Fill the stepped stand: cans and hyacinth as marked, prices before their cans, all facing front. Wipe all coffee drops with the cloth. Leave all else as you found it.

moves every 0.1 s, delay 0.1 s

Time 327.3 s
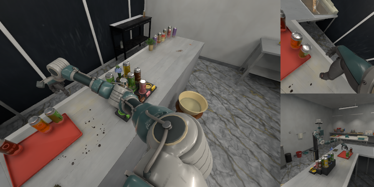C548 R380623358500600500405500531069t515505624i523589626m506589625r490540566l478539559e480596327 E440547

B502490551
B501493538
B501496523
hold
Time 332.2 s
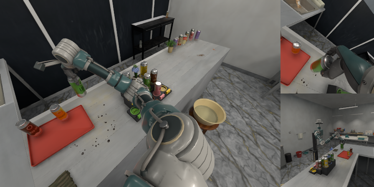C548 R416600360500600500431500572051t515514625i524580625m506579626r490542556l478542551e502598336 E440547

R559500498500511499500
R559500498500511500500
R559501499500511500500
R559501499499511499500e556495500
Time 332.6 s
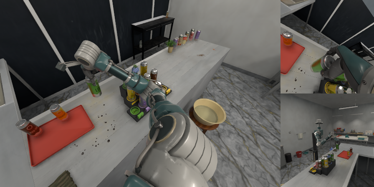C548 R439600360499600501443499582051t515514625i524580625m506579626r490542556l478542551e522600338 E440547

R560501500499512499500e565480502
R559500499500512499500e573467501
R558500498500511499500e566474493
R555499498500510499500
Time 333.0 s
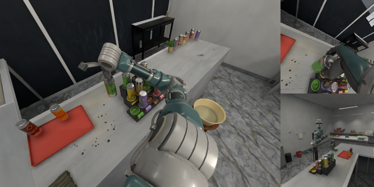C548 R463601361500600500457499590051t515514625i524580625m506579626r490542556l478542551e548591337 E440547

R554505498499510500500
R554511499500511499500
R548526499500511499500
R538539499500511499500
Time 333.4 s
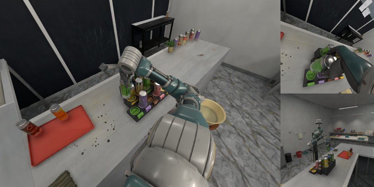C548 R484606362499600500471499596051t515514625i524580625m506579626r490542556l478542551e560602325 E440547

R523551499500512499500
R511555499500512499500
R503554499500510499500e507517476
R500549499500509500500e505513480
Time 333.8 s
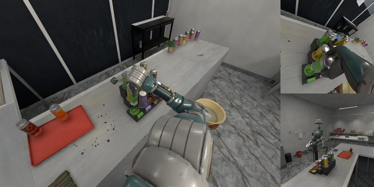C548 R490628362500600500487500599051t515514625i524580625m506579626r490542556l478542551e565612311 E440547

R500538499
R500527498500502500500
R500514498
R500505498
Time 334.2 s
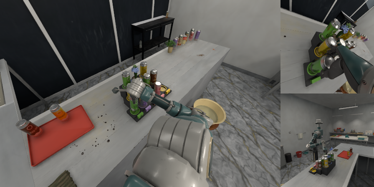C548 R490640362500600500491500600051t515514625i524580625m506579626r490542556l478542551e566615306 E440547

hold
hold
R501500497
R501503496
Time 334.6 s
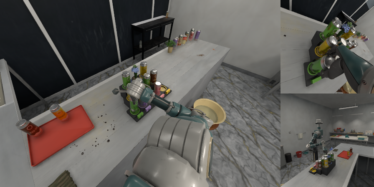C548 R490641362500600500491500600051t515514625i524580625m506579626r490542556l478542551e566616306 E440547

R501508496
R501512497
R500513498
R500511499500500501500
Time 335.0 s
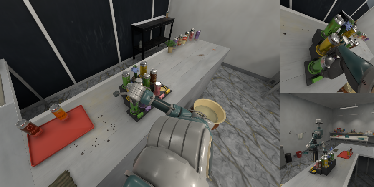C548 R490645361500600500491500600051t515514625i524580625m506579626r490542556l478542551e567616304 E440547

R500508499
R500505498
R500502498
hold
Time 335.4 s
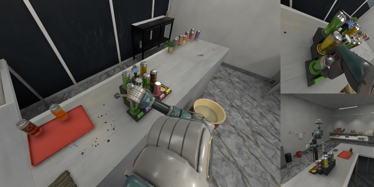C548 R490648361499600500491500600051t515514625i524580625m506579625r490542556l478542551e567618302 E440547

hold
R500502499t501512499i499495500m500494499
Rt499500500i500500501m500500501
Rt500499500i500501500m500501500
Rt500499500i500501500m500501500
Rt500498500i500502500m500502500
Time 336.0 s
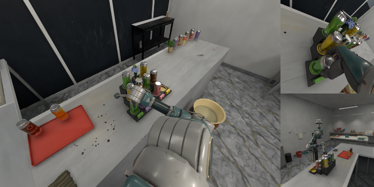C548 R490649362499600500492500600055t516511625i524582626m506581626r490542556l478542551e567618302 E440547

R500500498t500498500i500503500m500503500
Rt500496500i500504500m500504500r500500503l500499503
Rt500497500r500499504
Rt499499500i500501500r501497504l501498506
Rr500499505
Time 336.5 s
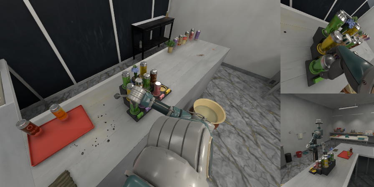C548 R490649361499600500492500600062t516508625i524586626m506585626r490542559l478541553e567618302 E440547

R500493499t500498500i500502500m500503500r500500504l500500503
R500481499t500498500r500501503l500500502
R500467499501499500500r500500502e501491514
R499456499500497500500r500500502e501487519
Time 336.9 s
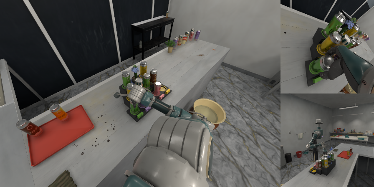C548 R490646361499600500491500600065t515507625i524587626m506587626r490541564l478540558e567617303 E440547

R496449498500495500500t500498500i500502500m500502500l501500501e497485524
R489446498500493500500r500500501e491483529
R477454496500493500500e483482535
R462468495500493500500
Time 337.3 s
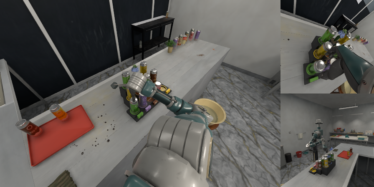C548 R487624361499600500484500599069t515505625i524589626m506589626r490540566l479539559e563609316 E440547

R451485494500493500500
R446497494500492500500
R444505493500493500500
R444508493500493500500
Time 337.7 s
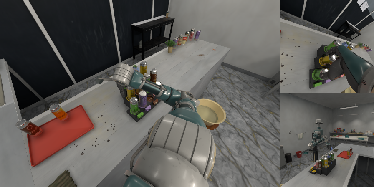C548 R471618359500600500475500597069t515505625i524589626m506589626r490540566l479539559e553605327 E440547

R444509492500493501500
R444509492500492501500
R445509491500492501500
R445509492500493500500
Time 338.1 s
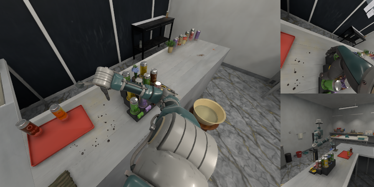C548 R445622356500600500464500593069t515505625i524589626m506589626r490540566l479539559e528608332 E440547

R445509492500493500500
R445509492500493501500
R446508493500493501500
R446508493500493501500
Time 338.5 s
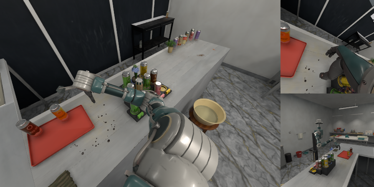C548 R423626353500600499455501589069t515505625i524589626m506589626r490540566l479539559e509611329 E440547

R446508493501492501500
R446509492501492501500
R446509492500493500500
R445509492500493500500
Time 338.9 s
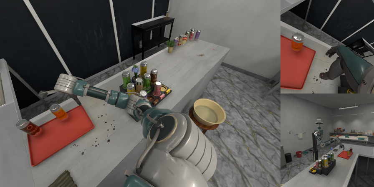C548 R401629350500600500445500584069t515505625i524589626m506589626r490540566l479539559e491609325 E440547

R445509493500493501500
R446509493500493501500
R449508493500493501500
R454508493501494501500
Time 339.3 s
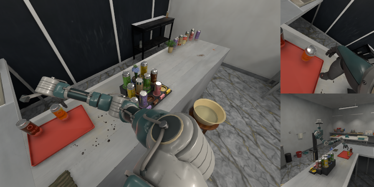C548 R378633347501600499437501578069t515505625i524589626m506589626r490540566l479539559e473603317 E440547

R464510494501496501500
R476512496
R488511497
R497507498
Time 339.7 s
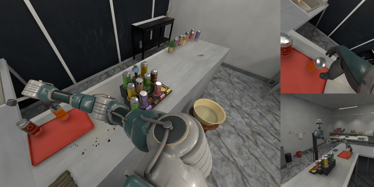C548 R366636346501600500433500575069t515505625i524589626m506589626r490540566l479539559e464598313 E440547

hold
hold
hold
R499506498
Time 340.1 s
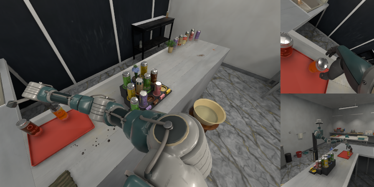C548 R364638346500600500434500575069t515505625i524589626m506589626r490540566l479539559e463598312 E440547

R497514498
R498521498
R499522498t500501500m500497500
R501520498t500507500i499494500m500492500
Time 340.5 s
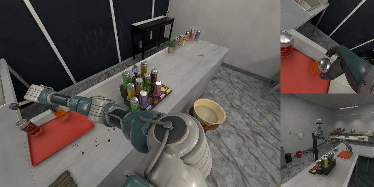C548 R363645345500600500434500575069t515505625i524589626m506589626r490540566l479539559e462598309 E440547

R501514498t500510500i499491500m500488500
R501508498t500510499i500491499m500488499
R501503498t500504500i500490500m500494500
Ri500501500m500498499
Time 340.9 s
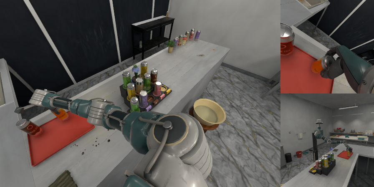C548 R363650345500600500434500575053t515511624i524580625m506579626r490540566l479539559e462599308 E440547

Rt501512499i499499500m500494498r500500497l500500498
Rt501521497i499495499m500490497
Rt501521497i499493499r500500497l500500497
R501498499t501523496i500490498m500486497r500500497
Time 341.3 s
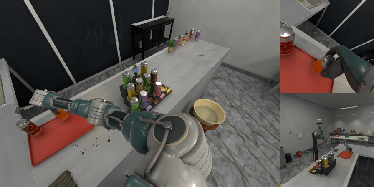C548 R363650345500600500434500575051t515513624i523580626m506579625r490540564l479540558e462599308 E440547

R501487499r500500497l501501498
R501474499r500500497l501501498
R500457498i499491499r500500497l500501498e499487510
R502447497
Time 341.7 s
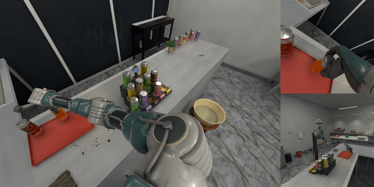C548 R364644345500600500434500575051t515513624i524579625m507579625r490540560l479540555e463598310 E440547

R506441498r500501497l500500498
R513444498500501500500
R526452499l500501498
R539462498
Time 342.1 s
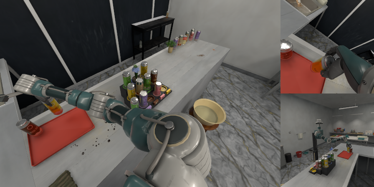C548 R367622345500600501434499575051t515513624i524579625m507579625r490541557l479541552e466595316 E440547

R551476498499501500500r499501499l500501499
R556486497e540517521
R557493497e543516520
R557494497500501499500
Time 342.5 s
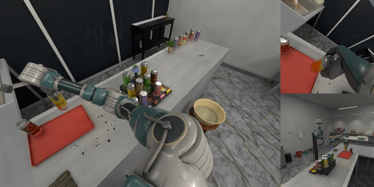C548 R387613345499600500435499576051t515513624i524579625m507579625r490542556l478542551e482601325 E440547

R557495497
R557496496
R557495497500501499500
R558495498
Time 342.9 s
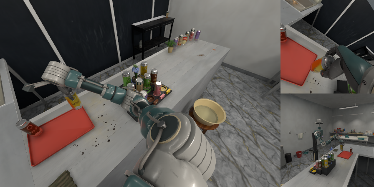C548 R407612345499600500436499576051t515513624i524579625m507579625r490542556l478542551e495605329 E440547

R558495499
R558495501499501500500
R557495503e557494506
R557495505
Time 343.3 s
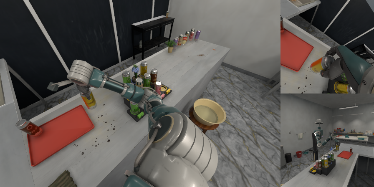C548 R430610345499600500436499577051t515513624i524579625m507579625r490542556l478542551e516607333 E440547

R556495508500501499500
R556494510
R555494512
R554493515500501500500
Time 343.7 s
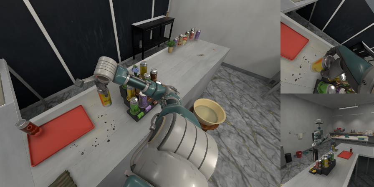C548 R456609350500600500437500578051t515513624i524579625m507579625r490542556l478542551e546602332 E440547

R553493518
R552494520
R551494523500501499500
R550494526
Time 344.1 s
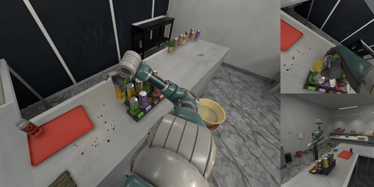C548 R474607357499600500438500578051t515513624i524579625m507579625r490542556l478542551e557605325 E440547

R549494528
R548494530501501500500
R547494532
R545494533500501499500
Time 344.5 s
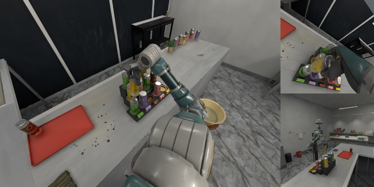C548 R496605371499600500439500579051t515513624i524579625m507579625r490542556l478542551e564609316 E440547

R543494535500502499500
R542494536
R541494537
R540494538
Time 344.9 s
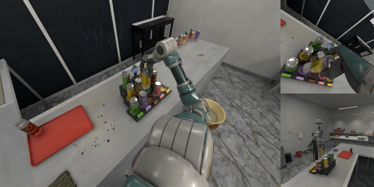C548 R511604385500600499440500580051t515513624i524579625m507579625r490542556l478542551e565607316 E440547

R540494538501501500500
R540494538
R540494537
R540495537500501499500
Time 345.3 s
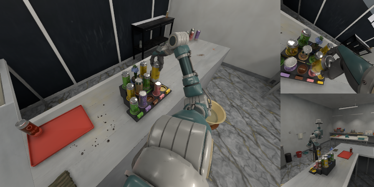C548 R530602403499600500441500580051t515513624i524579625m507579625r490542556l478542551e565599322 E440547

R539502536
R536512534501501499500
R528529526
R519542517501501500500
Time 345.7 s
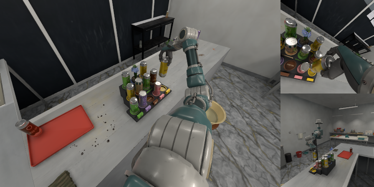C548 R545605418500600499441500581051t515513624i524579625m507579625r490542556l478542551e564592327 E440547

R509552507e498511495
R502554501501501499500
R499551497
R499545497
